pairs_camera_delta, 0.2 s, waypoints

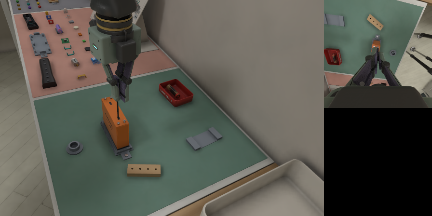R -96 -35 544, -7 75 66, -78 37 -51, 2. Base. Camera 551, 9 -74 -66

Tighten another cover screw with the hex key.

position x=-2 y=+3 z=+2 rotation rx=+0.2 ry=+0.5 rz=-0.5 grip=-2 | base forward=+0 left=+0 turn_left=+0.0
